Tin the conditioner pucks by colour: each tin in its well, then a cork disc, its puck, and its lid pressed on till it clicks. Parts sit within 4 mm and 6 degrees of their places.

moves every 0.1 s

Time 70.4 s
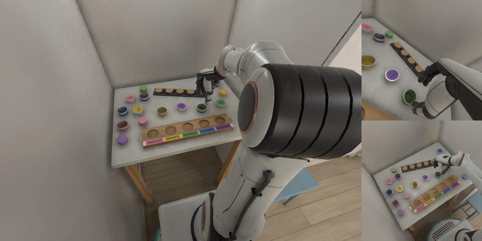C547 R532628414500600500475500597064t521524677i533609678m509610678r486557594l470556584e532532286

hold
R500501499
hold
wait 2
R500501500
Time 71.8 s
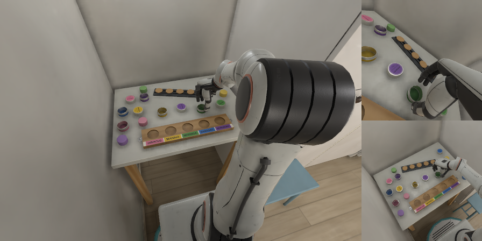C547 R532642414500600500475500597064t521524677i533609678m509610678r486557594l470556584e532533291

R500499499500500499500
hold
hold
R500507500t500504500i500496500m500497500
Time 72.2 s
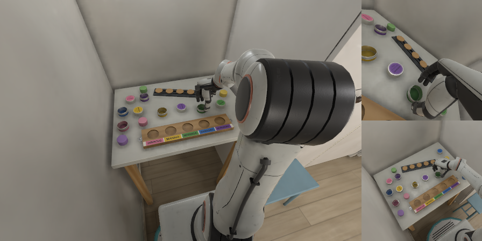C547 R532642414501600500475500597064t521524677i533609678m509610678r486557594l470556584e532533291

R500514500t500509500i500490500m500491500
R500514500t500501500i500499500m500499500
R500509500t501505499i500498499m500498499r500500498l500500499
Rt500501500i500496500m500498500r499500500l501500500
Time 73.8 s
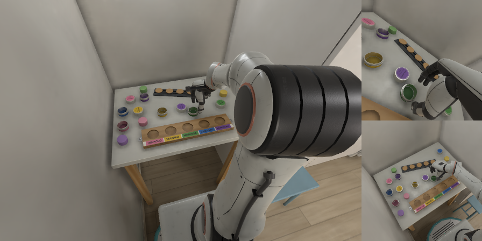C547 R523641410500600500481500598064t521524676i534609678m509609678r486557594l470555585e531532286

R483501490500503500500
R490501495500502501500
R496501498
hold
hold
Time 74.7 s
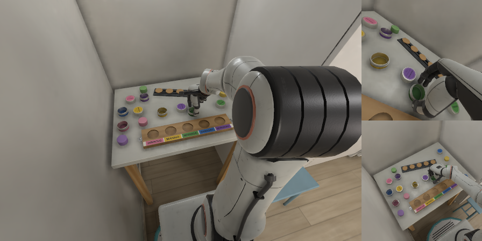C547 R519646408500600500484500599051t521531676i534603678m509603678r486557594l470555585e530532286

R500504499t500504500i500499500m501500500r500500498l500500498
Rt501508499i499498499m500499499r500500496l501500496
Rt501510499i500495499m499495499r500500496
Rt501510498i500495499r500500496l501501496
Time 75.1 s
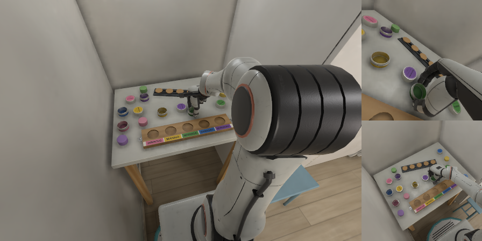C547 R519647408500600500484500599050t521532676i533604678m509603677r486557590l470556581e530532286

R501498499i500494499m500496499r500500496l501501496
R499492495500501500500r500500496
R497485488m500496499r500501496l500501497
R494482476500502499500t500508499i499494499r500501496l500501497
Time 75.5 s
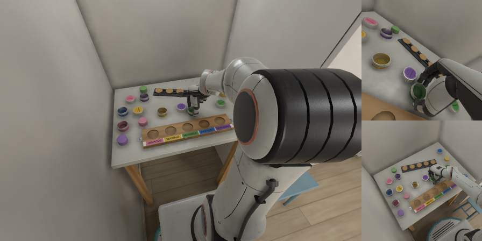C547 R518644406500600500485500599049t522533676i534603678m509603677r486557586l470557577e530531282

R491484465500503499500
R488490459500503500500r499501496l500501497
R488497457499503500500
R489500460499503500500
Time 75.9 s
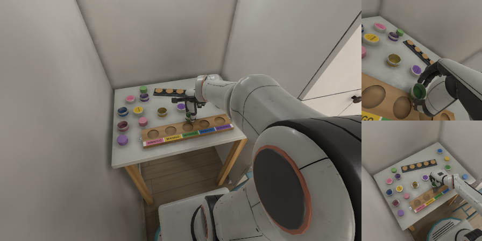C547 R514640392500600501489499599049t521533676i534603678m509602677r486558582l470558574e531531264

R491500465499503500500r500502499l500501499
R494500476
R496501486498501500500
R498500494r499502499
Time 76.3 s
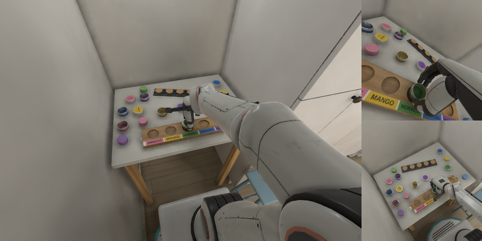C547 R511640379500600501493499600049t521533676i534603678m509602677r486560580l469559573e533533253

hold
R500500500
hold
hold
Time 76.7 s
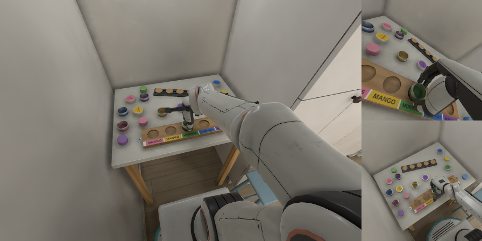C547 R510640378500600500493500600049t521533676i534603678m509602677r485561580l469559572e533533252

hold
R500501500
R499503501
R499507501
R500509500t500507499i499496500m500497500
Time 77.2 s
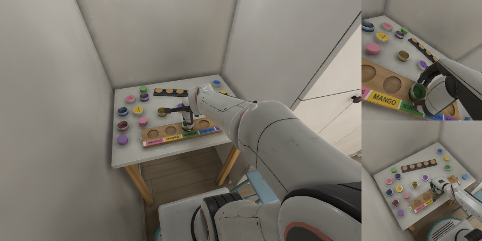C547 R510641378500600500493500600049t521533676i534603678m509602677r485561580l469559572e533533254

R501508499t500502500i500499500m500499500
R501505499t500499500i500501500m500501500
R500502500t500499500i500501500m500501500
Rt500498500i500502500m500502500
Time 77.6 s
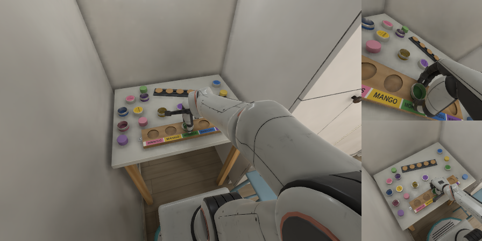C547 R510644378500600500493500600052t521531677i534604678m509603678r485561580l469559572e533533255

R500500500t500498500i500503500m500503500
Rt500498500
Rt500497500i500501500m500501500r500499502l500499502
Ri500499500r500500505l500500504
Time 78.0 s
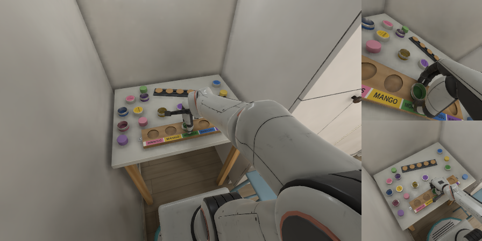C547 R510644378500600500493500600057t521528677i534607678m509606678r485560581l468559574e533533255

Rt501498500r500498505l501498505
R501500501r500497509l501497508
hold
Rr500501505l500500504
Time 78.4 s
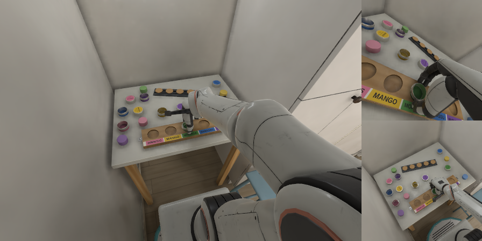C547 R510644378500600500493500600058t521527677i534606678m509606678r486557590l469556582e533533255

Rr500500503l501500502
Rr500500503l501500502
R500495500t500497500i500503500m500503500r500499502
R500487500
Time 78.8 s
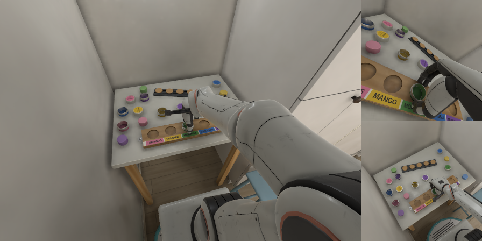C547 R510644378500600500493500600059t521527677i534606678m509606678r486558593l469556584e533533255

R496483503t500497500
R490487508
R481492516500499500500
R472497524
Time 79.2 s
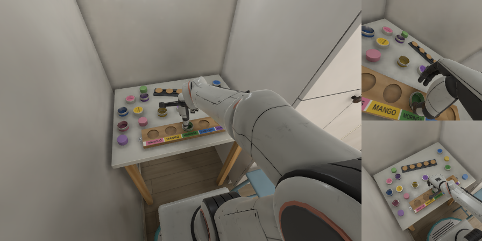C547 R505638382500600500493500600064t521524677i534609678m509609678r486558593l469556584e533532257

R466499529500499500500
R463500531500498500500
R461500532
R462500532501499501500
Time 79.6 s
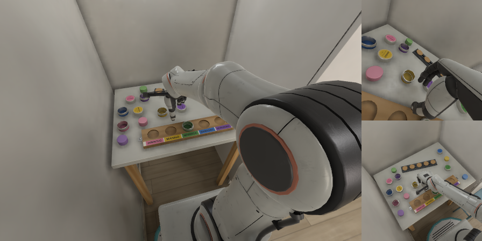C547 R488638397501600499490501600064t521524677i534609678m509609678r486558593l469556584e529531275

R465502529501498501500
R472505523
R481507517
R489507510
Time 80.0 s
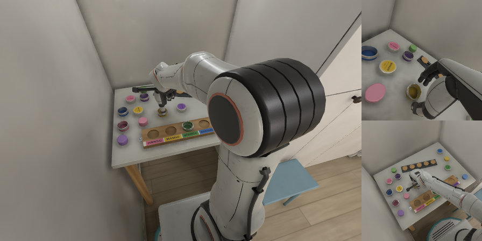C547 R477640407501600499489501599064t521524677i534609678m509609678r486558593l469556584e523532288

R496504504
hold
R501500499
hold
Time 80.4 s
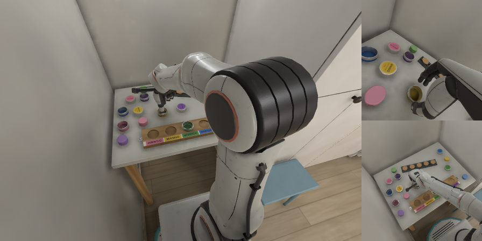C547 R476642407500600500489500599064t521524677i534609678m509609678r486558593l469556584e522533290

hold
hold
hold
R501498499
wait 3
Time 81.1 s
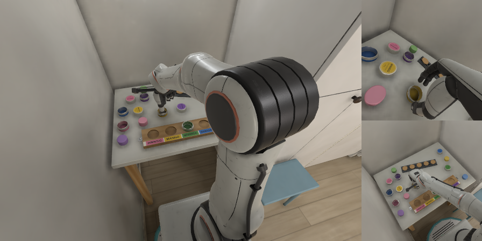C547 R476641407500600500489500599064t521524677i534609678m509609678r486558593l469556584e523533290

R501507499t500507500i500494500m500495500
R500514499t500512500i500488500m500489500
R500514499t500504500i500498500m500499500
R500509499t500507499i499497499m500497499r500500497l501500498
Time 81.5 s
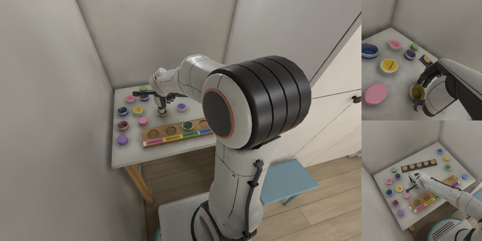C547 R476646407500600500489500599049t521531677i534601678m509601678r486558593l469556584e522533292

R501505499t501506499i499498499r500500496l501501496
Rt501507499m500496500r500500496
Rt501508499i500496500m500497500r500500496l501501496
Rt501509499i500495500r500500496l501501497
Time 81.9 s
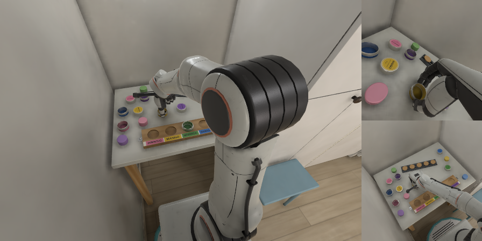C547 R476647407500600500489500599049t521532676i533603678m509602678r486558589l470557580e522533292

R501499499t501510498i500494499m500496499r500501496l500501497
R503491495r500501496l500501497
R505482490500499500500
R510480477500498500500i499494499r500501496l500501497
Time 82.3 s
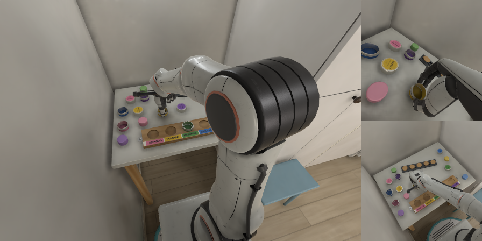C547 R477643405500600500488500599048t521533676i534602678m509602678r486558584l469558576e523532288

R515486464500497500500
R518492454500497500500r500501497l500501497
R520497450499496500500r499502498
R519500452499496500500
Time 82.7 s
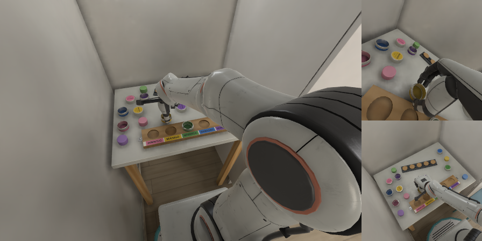C547 R483639387500600501483499599048t521533676i534602678m509602678r486560580l469559573e532531269

R517500458499497500500
R513500470
R508500481498498500500
R504500492
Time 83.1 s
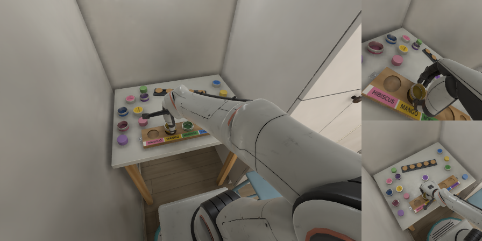C547 R489639374500600501480499598048t521533676i534602678m509602678r485561580l469560572e538533255

hold
hold
hold
hold
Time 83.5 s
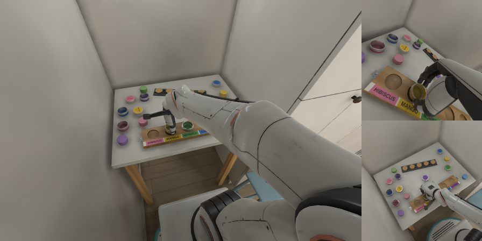C547 R489640373500600500479500598048t521533676i534602678m509602678r485561580l469560572e538533255

hold
R500500499
hold
R500500500
hold
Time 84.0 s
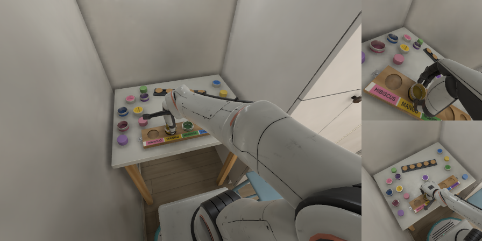C547 R489640373500600500479500598048t521533676i534602678m509602678r485561580l469560572e538533255

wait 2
R500501500
R500504501
R500507501
R500508500t500507499i499496499
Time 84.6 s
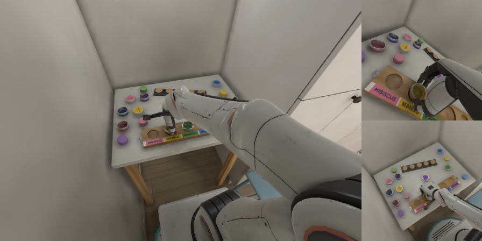C547 R489641373500600500479500598048t521533676i534602678m509602678r485561580l469560572e537533256

R500507499t500502500i500498500m500499500
R501505500t500499500i500501500m500501500
R501502500t500499500m500502500
Rt500498500i500502500m500502500
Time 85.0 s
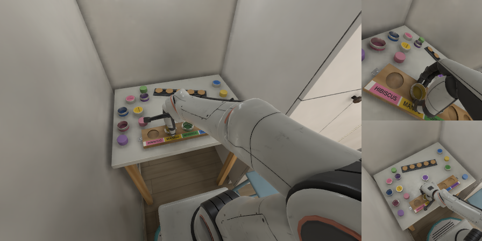C547 R489644373500600500479500598052t521531676i534604678m509603678r485561580l469560572e537532257

Rt500498500i500503500m500503500
Rt500498500i500503500
R500499500t500497500r500498503l500499502
R500492500t501495500i500503500m500504500r500499505l501497507
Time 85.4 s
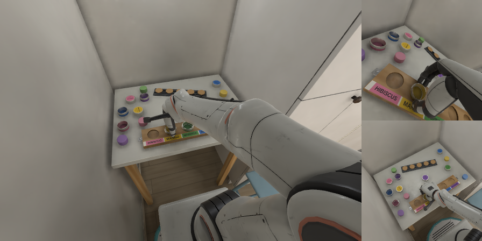C547 R489643373500600500479500598057t521528676i534607678m509606678r486559582l468559574e537532257

R498484500r500499505l501498505
R490484502500498500500r500498509l501498507
R480490503500495500500l501499506
R467497505500491500500t500499500r500499507l501499506
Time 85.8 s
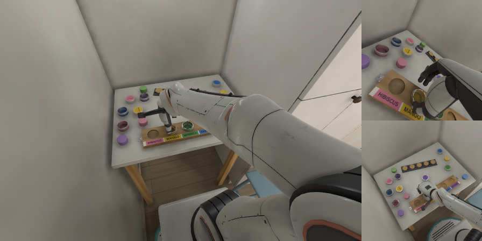C547 R482638374500600500474500597063t522525676i534609678m509609678r486557591l469556583e538533257

R456499507500488500500r500500503l501500502
R451500507500487500500l501500501
R450500507500486501500
R449500507500486501500
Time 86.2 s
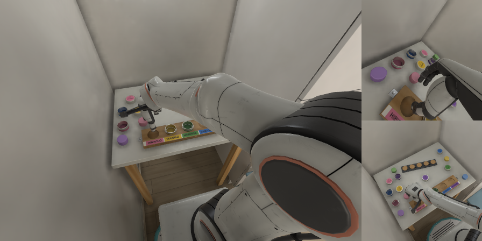C547 R461638377502600500455501590064t521524676i534609678m509609678r486557593l470556584e532531270

R449500507500487502500
R448499507500487502500
R449500507500487502500
R454503507500487502500
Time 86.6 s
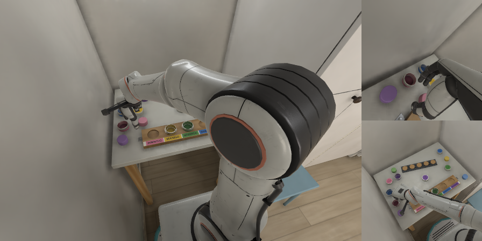C547 R439638381502600500439501579064t521524676i534609678m509609678r486557593l470556584e523532283

R460506506500489502500
R471507504500492502500
R484506502500496502500
R494503500
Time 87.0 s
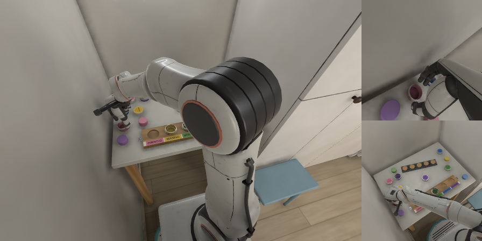C547 R428642382502600499431502572064t521524676i534609678m509609678r486557593l470556584e515534291

R499501500
R501499500
hold
hold
hold
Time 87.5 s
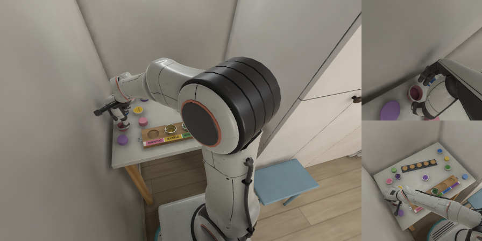C547 R427642383501600500431501572064t521524676i534609678m509609678r486557593l470556584e515534291

hold
R502498499
hold
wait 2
R500507500t500505500i500494500m500495500
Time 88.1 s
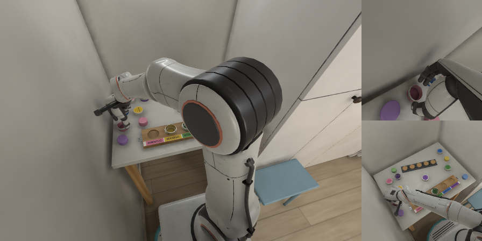C547 R427642383500600500431501572064t521524676i534609678m509609678r486557593l470556584e515534291

R499514500t500511500i500488500m500489500
R500515500t500503500i500499500m500499500
R501509499t500506499i499498499m500498499r500500498l500500498
R501504499t500506499i499498499m500499499r500500496l500500496
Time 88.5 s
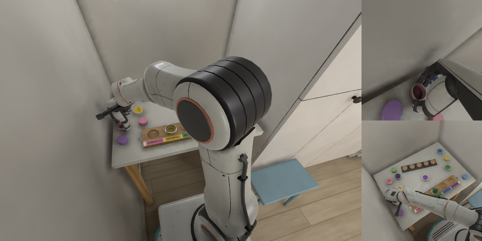C547 R427647383501600499431501572053t521530676i534604678m509604678r486557593l470556584e513535293

Rt500507499m500496499r500500496
Rt501507499i500496500r500500496l501501496
Rt501509499i500495500m500497500r500501496l501501496
R502498499r500501496
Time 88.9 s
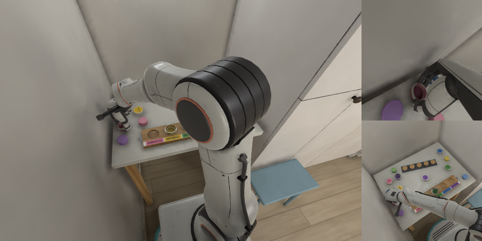C547 R427647383500600500431500572050t521532676i534603678m509603677r486557587l470557579e513535293

R507492498500501500500m500496499r500501496l501501497
R514484495500504500500t501509499i499494499m500495499r500501496l500501497
R525478491501508500500
R535477488500511500500r500501497l500501497
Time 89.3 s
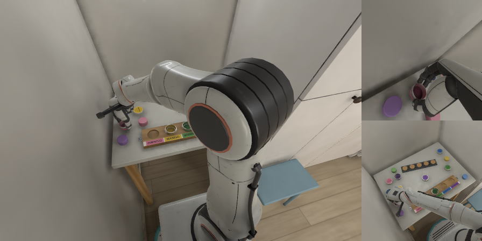C547 R433642380500600500436500577048t521532677i534602678m509602678r486558583l470558575e518533287

R542485485500513500500
R546494484500515499500t501510498i499494499r499502498l500501498
R547499483500515499500
R546500484500515499500
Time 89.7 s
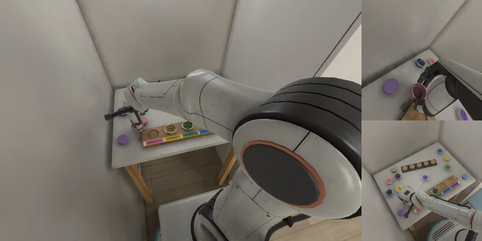C547 R451638374499600501453499588048t521533677i534602678m509602678r486560580l469559572e530531273

R542502485499514499500r500502499
R535503488499512498500
R525504492499508498500
R515504495500504498500
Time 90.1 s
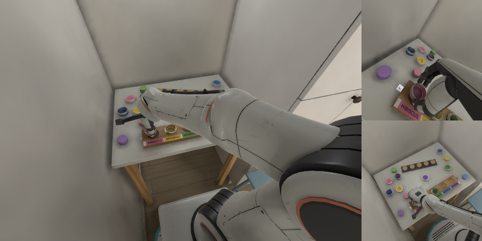C547 R466639369499600501469499595048t521533676i534602678m509602678r486561580l469559572e538532263

R507503498500502498500
R503501499
hold
hold
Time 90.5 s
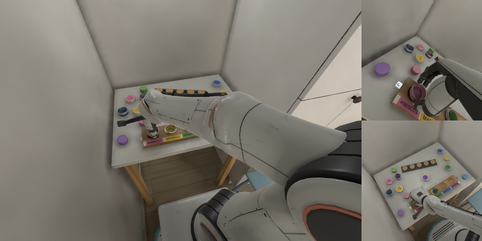C547 R468640368500600501471500596048t521533676i534602678m509602678r486561580l469559572e538532263

hold
hold
R500500500
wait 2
R500499500
hold
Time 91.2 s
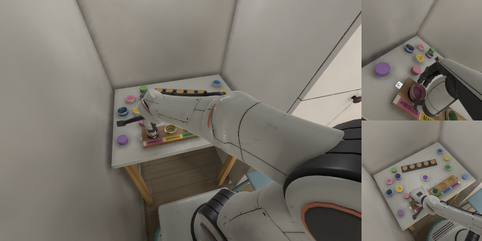C547 R467640368501600501471500596048t521533676i534602678m509602678r486561580l469559572e538532263

hold
R500501500
R500503499
R500506499
R500508500t501507499i499495499m500497499
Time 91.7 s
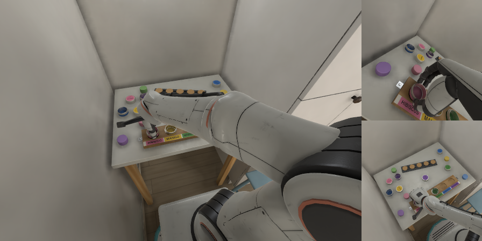C547 R467641368501600500471500596048t521533676i534602678m509602678r486561580l469559572e538532264

R500508500t500502500i500498500m500499500
R501505500t500499500i500501500m500501500
R501502500t500499500i500502500m500502500
Rt500499500i500502500m500502500
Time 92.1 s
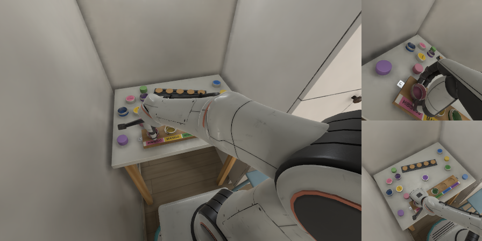C547 R467644368500600501471500596051t521531677i534604678m509603678r486561580l469559572e537531265

Rt500498500i500503500m500503500
Rt500497500i500503500m500503500
Ri500502500m500501500
R501498500t500497500m500501500r500497504l501498505
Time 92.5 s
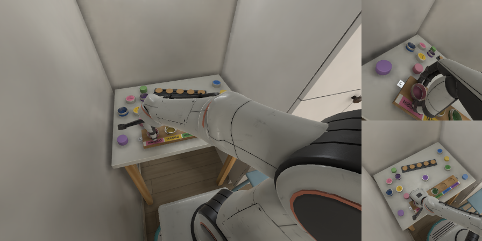C547 R467644368500600501471500596057t521528677i534607678m509606678r486561580l469559572e537531265

R501491499t500496500i500503500m500503500r500498504l500498505
R500484500i500502500r500497509l501497508
R495484505500499501500r500500506
R489490511500497500500r500499504l500500504
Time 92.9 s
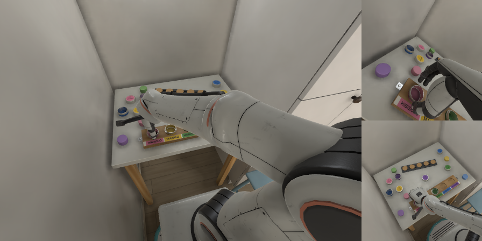C547 R466639369500600501471499596063t521525677i534609678m509609678r486558588l469556580e538532264

R478496520499493500500r500500503l501500502
R468498528499490500500r500500503l501500503
R462499534500489501500r500500503
R460499535501489501500r500500503l500500502
